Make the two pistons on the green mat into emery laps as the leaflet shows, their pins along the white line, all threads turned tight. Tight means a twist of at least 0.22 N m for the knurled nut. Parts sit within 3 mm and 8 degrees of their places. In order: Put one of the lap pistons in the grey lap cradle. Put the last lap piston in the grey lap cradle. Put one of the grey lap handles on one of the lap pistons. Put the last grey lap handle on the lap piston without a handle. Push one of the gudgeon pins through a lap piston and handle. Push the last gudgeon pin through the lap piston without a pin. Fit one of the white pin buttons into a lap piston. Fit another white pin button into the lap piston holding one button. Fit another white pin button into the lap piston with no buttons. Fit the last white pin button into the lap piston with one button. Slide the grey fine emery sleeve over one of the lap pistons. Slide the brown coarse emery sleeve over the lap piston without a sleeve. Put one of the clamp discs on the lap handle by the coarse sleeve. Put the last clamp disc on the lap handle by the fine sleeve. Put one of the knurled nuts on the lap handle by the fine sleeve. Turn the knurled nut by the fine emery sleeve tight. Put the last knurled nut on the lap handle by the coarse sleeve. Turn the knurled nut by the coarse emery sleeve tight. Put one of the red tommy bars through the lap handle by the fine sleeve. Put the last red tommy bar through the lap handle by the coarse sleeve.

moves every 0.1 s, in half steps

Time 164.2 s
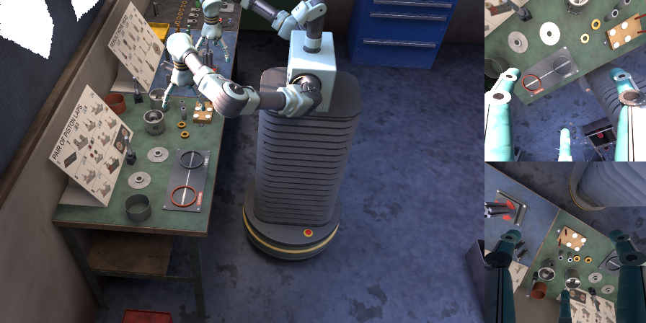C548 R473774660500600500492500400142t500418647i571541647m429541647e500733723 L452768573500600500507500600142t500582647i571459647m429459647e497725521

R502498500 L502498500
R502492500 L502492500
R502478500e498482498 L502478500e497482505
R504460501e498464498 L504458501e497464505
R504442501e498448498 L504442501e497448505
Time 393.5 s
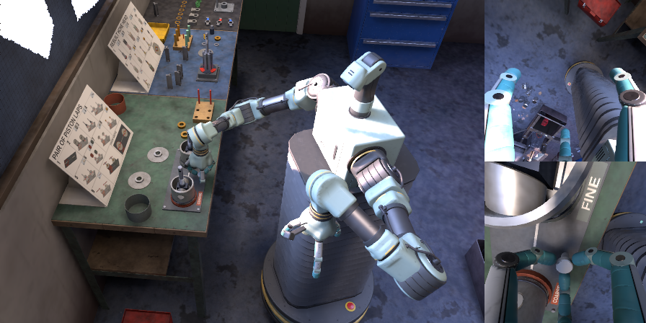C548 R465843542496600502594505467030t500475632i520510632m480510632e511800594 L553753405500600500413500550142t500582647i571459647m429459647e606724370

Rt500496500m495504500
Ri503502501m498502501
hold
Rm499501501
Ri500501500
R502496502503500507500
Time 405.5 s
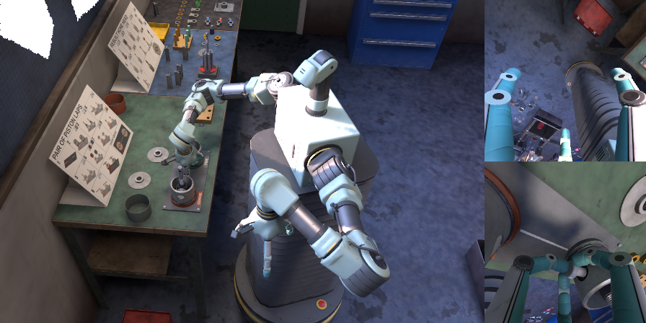C548 R452837550501596528502472596011t500497629i518509631m483507631e469782602 L521753406500600500412500548142t500582647i571459647m429459647e575724372

hold
hold
Rm512498494
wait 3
R502498502
R501500504
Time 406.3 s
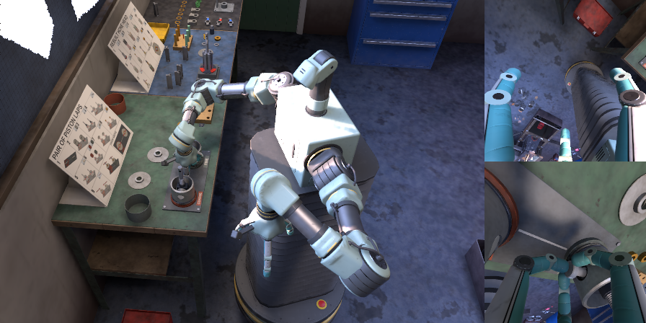C548 R452837551501596529502471596011t500497629i518509631m483508631e468781602 L521753406500600500412500548142t500582647i571459647m429459647e575724372

R503500507
R502500511e499492504
R501498513
R501498513
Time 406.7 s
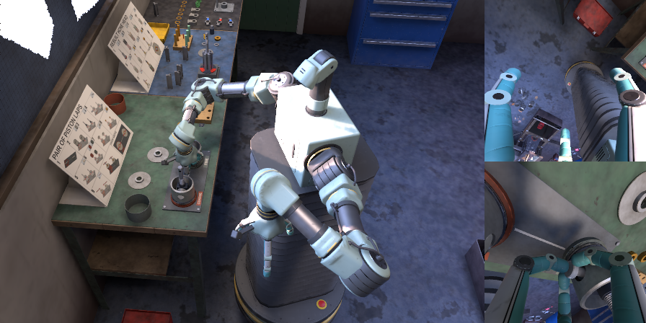C548 R452838552501596530502470595011t500497629i518509631m483508631e468781603 L521753406500600500412500548142t500582647i571459647m429459647e575724372

R503498513
R503498513
R502498511
R502498509
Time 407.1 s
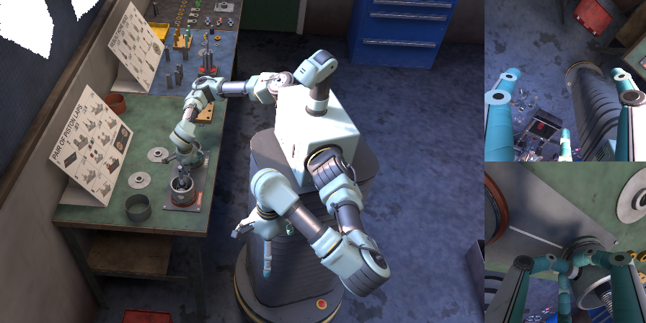C548 R452838554501596529502471596011t500497629i518509631m483508631e469780604 L521753406500600500412500548142t500582647i571459647m429459647e575724372

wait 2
Rt500500501
hold
Ri489499494
Rt500500499m512499493
Rt500500499i503502499m497502499
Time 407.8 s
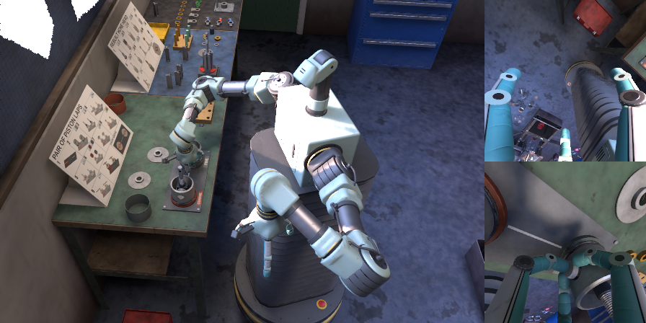C548 R452838554501596529502470596012t500496630i518509631m483508631e469780605 L521753406500600500412500548142t500582647i571459647m429459647e575724372

hold
Rt500500501i506504504m493504504
Ri506505503m494505503
Ri506505503m494505503
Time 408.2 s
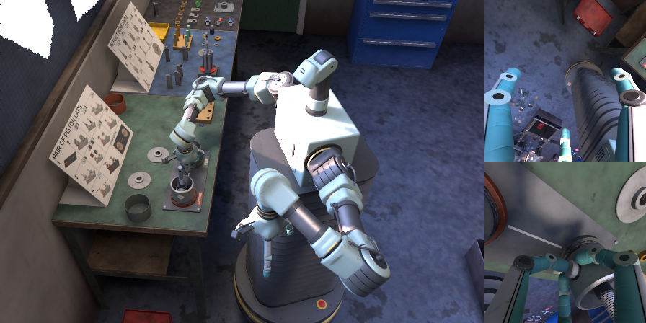C548 R452838554501596529502471596019t500496630i522512632m478510633e469780605 L521753406500600500412500548142t500582647i571459647m429459647e575724372

Ri507505503m494505503
Ri507504503m494505503
Ri507504502m494506502
Ri507504502m494507502
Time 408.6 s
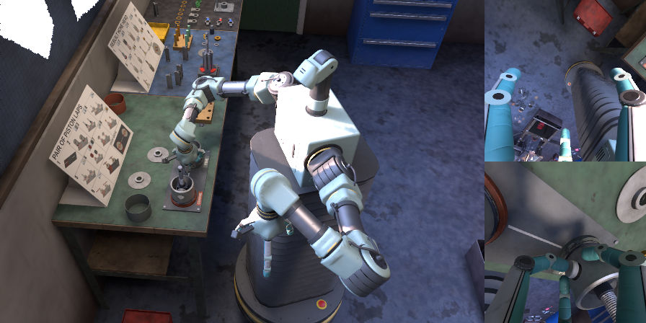C548 R452838554501596529502471596033t500496631i531518636m471516636e469780605 L521753406500600500412500548142t500582647i571459647m429459647e575724372

Ri507504502m494507502
Ri508504502m494507502
Ri508504501m494507501
Ri507504501m494507501
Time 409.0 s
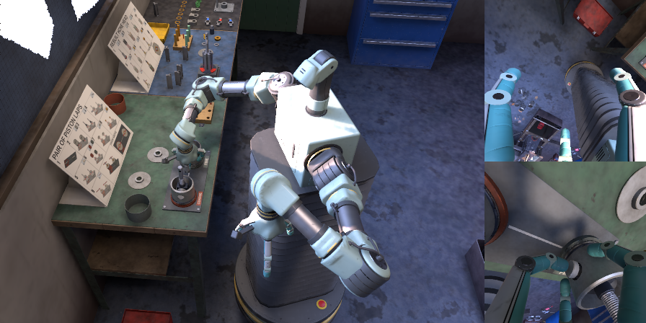C548 R452838554501596529502470596046t500496631i540523638m463522638e469780605 L521753406500600500412500548142t500582647i571459647m429459647e575724372

Ri505503501m493506501
Ri504503501m492504500
R499496504i503502501m491502500
R497496505i503502501m493501501
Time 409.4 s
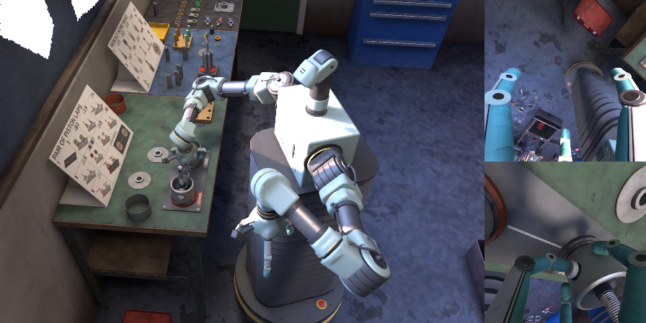C548 R452838554501596529502470596057t500497631i546526640m454527638e469780605 L521753406500600500412500548142t500582647i571459647m429459647e575724372

R498496508i500500502m500499502
R500496508
R502496509i500500502m503499503
R502494509i501501501
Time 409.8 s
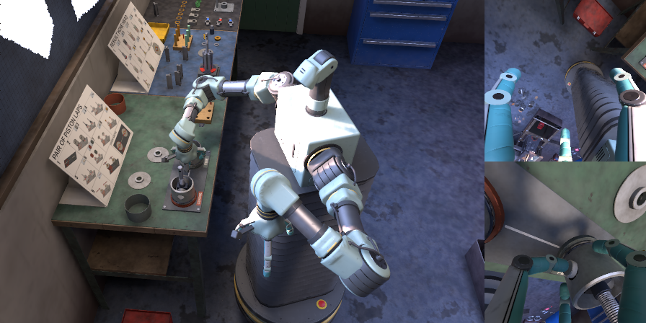C548 R452837555501596529502471596058t500497631i547527642m453526641e470780606 L521753406500600500412500548142t500582647i571459647m429459647e575724372

R501492506i502501501m504500502
R501492506i502501501m504501502
R501492506502500500500i502501501m503503502
R501492506i502501501m501506501
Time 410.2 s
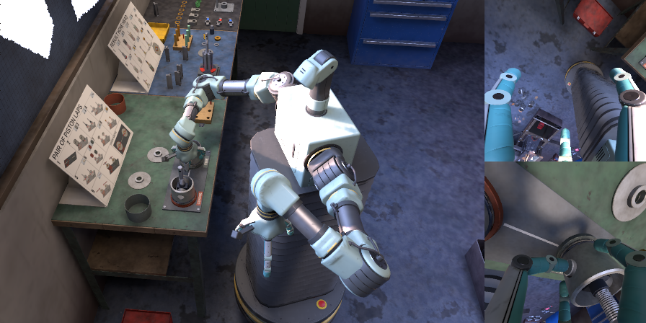C548 R452837556501596530503470595059t500496631i549528643m454524643e470779606 L521753406500600500412500548142t500582647i571459647m429459647e575724372

R500494508i502501501m498509500
R500496510i503502501m495510500
R501498513m494510499
R501500513i503502501m494507499
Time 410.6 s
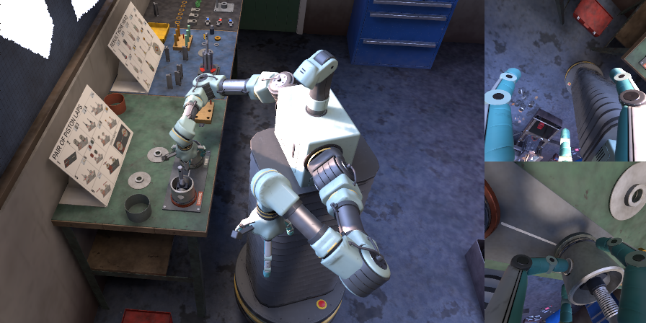C548 R452836557501595530503470595068t500496631i552530644m448533644e470778607 L521753406500600500412500548142t500582647i571459647m429459647e575724372

Ri503502501m494503500
Ri503502501m496497501
Ri503502501m498496502
R502498500i503502500m499498501
